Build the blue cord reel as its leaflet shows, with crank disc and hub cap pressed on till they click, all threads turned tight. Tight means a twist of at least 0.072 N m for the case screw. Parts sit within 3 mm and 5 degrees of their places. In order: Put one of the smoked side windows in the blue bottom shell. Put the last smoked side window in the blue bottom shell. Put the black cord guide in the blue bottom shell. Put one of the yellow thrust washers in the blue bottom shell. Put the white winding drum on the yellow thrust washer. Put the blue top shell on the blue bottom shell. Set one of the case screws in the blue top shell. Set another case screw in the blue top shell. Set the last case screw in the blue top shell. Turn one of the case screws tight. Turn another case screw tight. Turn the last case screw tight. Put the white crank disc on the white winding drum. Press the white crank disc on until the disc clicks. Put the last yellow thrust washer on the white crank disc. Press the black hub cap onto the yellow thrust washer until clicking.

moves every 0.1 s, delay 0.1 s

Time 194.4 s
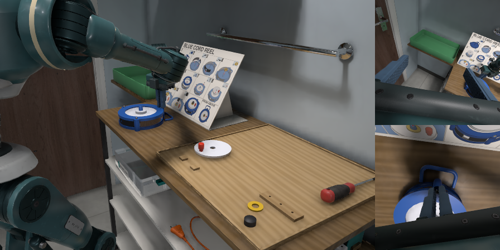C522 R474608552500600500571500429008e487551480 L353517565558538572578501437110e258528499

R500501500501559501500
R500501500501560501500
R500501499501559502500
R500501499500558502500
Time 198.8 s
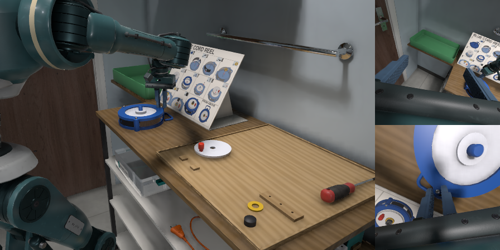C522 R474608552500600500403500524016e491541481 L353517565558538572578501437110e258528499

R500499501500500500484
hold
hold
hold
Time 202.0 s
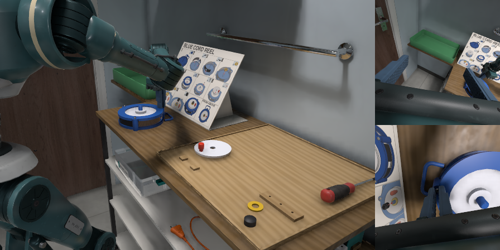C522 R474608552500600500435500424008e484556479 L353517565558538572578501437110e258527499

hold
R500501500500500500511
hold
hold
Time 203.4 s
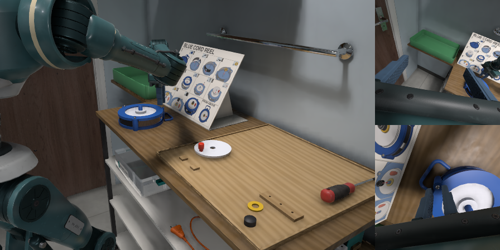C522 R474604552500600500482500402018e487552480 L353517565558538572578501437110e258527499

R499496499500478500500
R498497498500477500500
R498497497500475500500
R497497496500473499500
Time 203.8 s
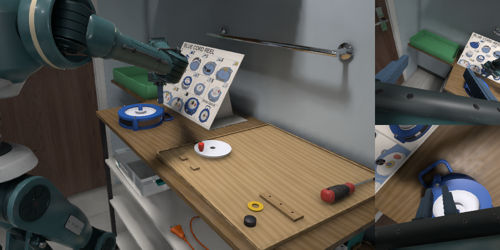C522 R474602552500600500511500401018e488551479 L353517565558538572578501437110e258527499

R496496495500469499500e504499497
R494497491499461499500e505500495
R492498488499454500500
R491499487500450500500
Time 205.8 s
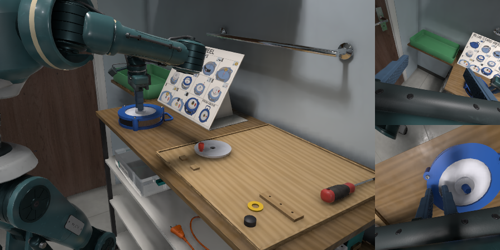C522 R456601526500600500451500587018e501542468 L353517565558538572578501437110e258528499

R493501491499463500500
R495502493499470499500
R497503496500476499500
R498504497500478500500
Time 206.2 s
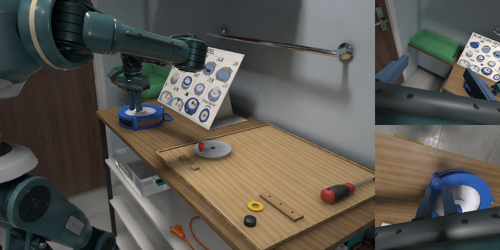C522 R453601522500600500412500548018e502541467 L353517565558538572578501437110e258528499

R499504498500478500500
R500505499500475500500
R500507500500473499500
R500508500500475499500
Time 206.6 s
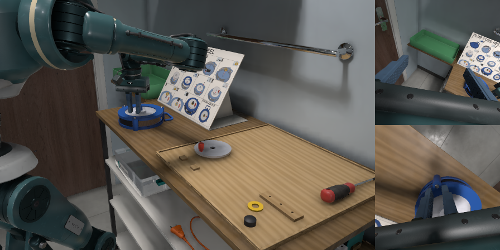C522 R453603521500600500401500515018e502541467 L353517565558538572578501437110e258528499

R500506500500479499500
R500504500500488500500
R500501500500496500500
hold
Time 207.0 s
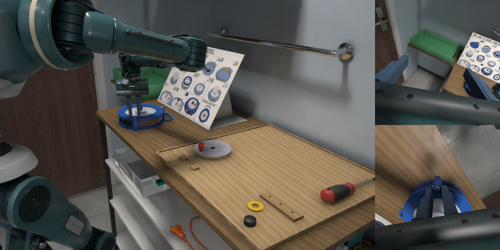C522 R453605521500600500401500486018e502541467 L353517565558538572578501437110e258528499

R500500500
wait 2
R500504499
R500507499
R500506499
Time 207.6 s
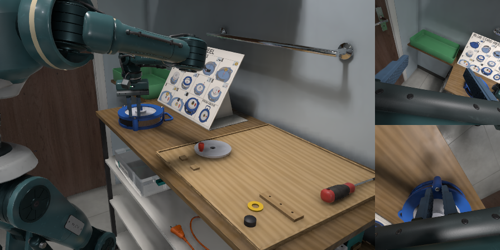C522 R453606521500600500401500486018e501541467 L353517565558538572578501437110e258528499

R500502500500500500482
hold
hold
hold
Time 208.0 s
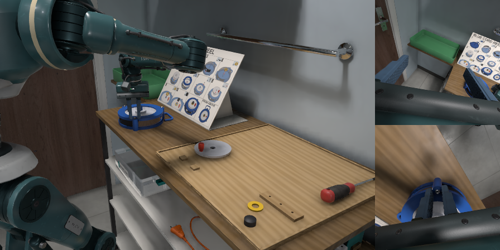C522 R453608521500600500401500486018e501542467 L353517565558538572578501437110e258528499

hold
hold
R500500500500504500500
R500500500500524501500
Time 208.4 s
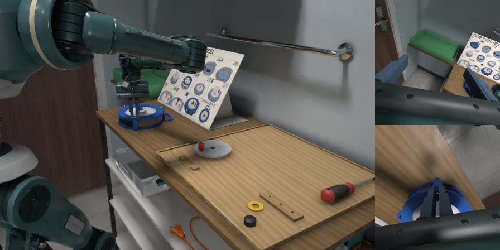C522 R453608521500600500401500486008e501542467 L353517565558538572578501437110e258528499

R500500500500545501500
R500500500500556501500
R499500500500559502500
R499500500501559502500
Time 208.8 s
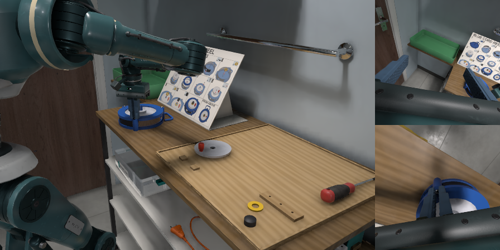C522 R453608521500600500408500539008e501544466 L353517565558538572578501437110e258528499

R500500500500559501500
R500500500500560501500
R500500500500560502500
R499500500501559502500
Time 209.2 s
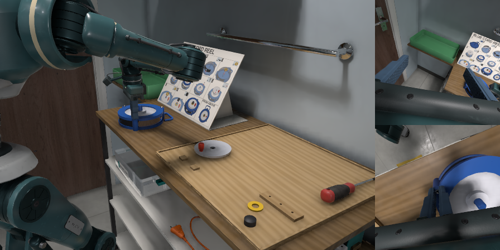C522 R453608521500600500470500595008e500547465 L353517565558538572578501437110e258528499

R499500500500559501500
R500500500500559501500
R500500500500560501500
R500500500500560501500
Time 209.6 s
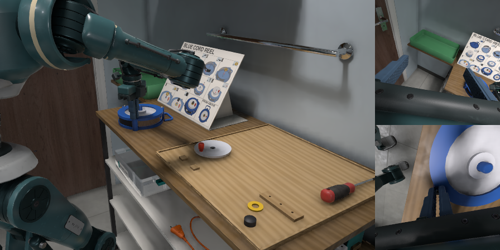C522 R453608521500600500553500585008e499551464 L353517565558538572578501437110e258528499

R500500500500559501500
R500500500500560502500
R500500500500559502500
R500500500500559501500
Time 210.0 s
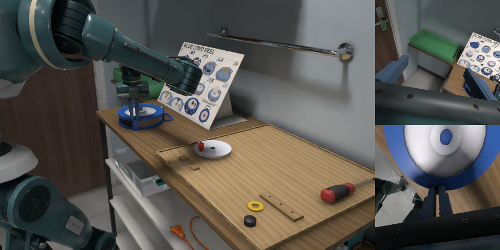C522 R453608521500600500600500503008e497557462 L353517565558538572578501437110e258528499

R500500500500559501500
R499500500500559501500
R499500500500559502500
R500500500500560502500
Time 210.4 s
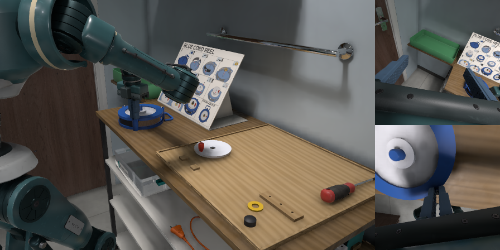C522 R453608521500600500576500435008e495561461 L353517565558538572578501437110e258528499

R500500500500559501500
R500500500500559501500
R500500500500555501500
R500500500500535501500
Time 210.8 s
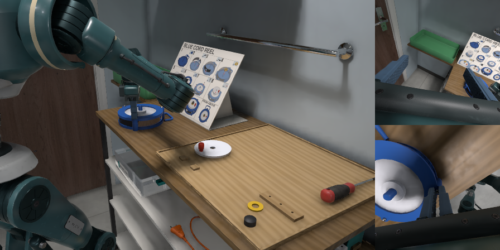C522 R453608521500600500499500400008e491567459 L353517565558538572578501437110e258528499

hold
hold
R500500500499500500500
hold
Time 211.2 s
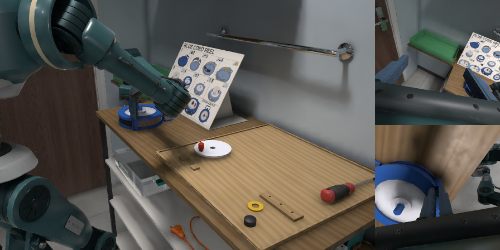C522 R453608521500600500468500405008e489569459 L353517565558538572578501437110e258528499

hold
R500500500500500500510
R500500500500500500508
hold
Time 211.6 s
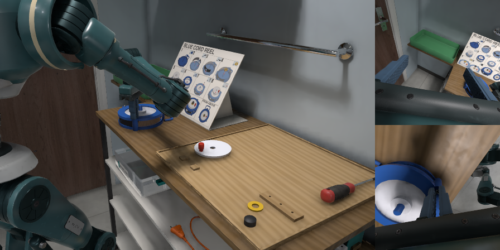C522 R453608521500600500468500405010e489569459 L353517565558538572578501437110e258528499

hold
R500500500500496500500
R500500500500477500500
R500499500500457499500
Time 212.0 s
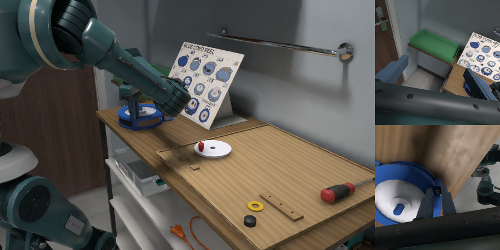C522 R453608521500600500470500405016e489569459 L353517565558538572578501437110e258528499

R500499500500446499500
R500499500500444499500
R500500500501444499500
R500500500501444499500
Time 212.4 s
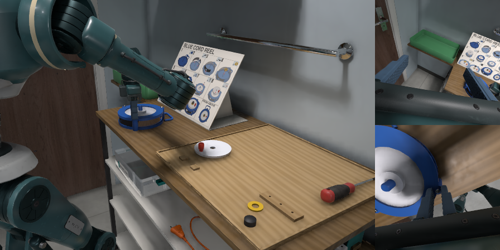C522 R453607521500600500539499408016e493564461 L353517565558538572578501437110e258528499

R500500500500444499500
R500500500500444499500
R500500500500444499500
R500500500500444499500
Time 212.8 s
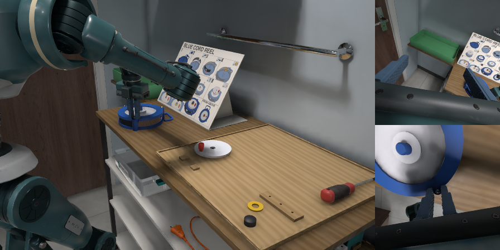C522 R452608521500600500597500475016e497557462 L353517565558538572578501437110e258528499

R500500500500444499500
R500500500500445499500
R500500500500444499500
R500500500500444499500
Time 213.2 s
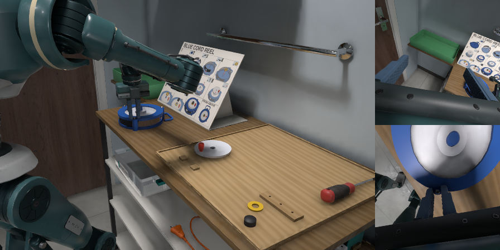C522 R453608521500600500590500544016e498554463 L353517565558538572578501437110e258528499

R501500500500444499500
R501500500500444499500
R500500500500443499500
R500499500500444499500
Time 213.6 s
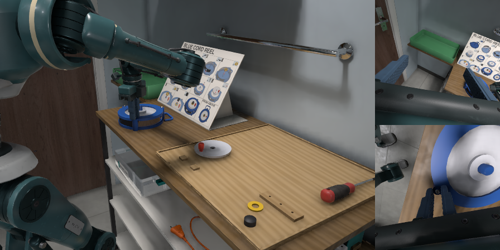C522 R453608521500600500529500596016e500550464 L353517565558538572578501437110e258528499

R500500500500445499500
R500500500500445499500
R500501500500444499500
R500501500500443499500
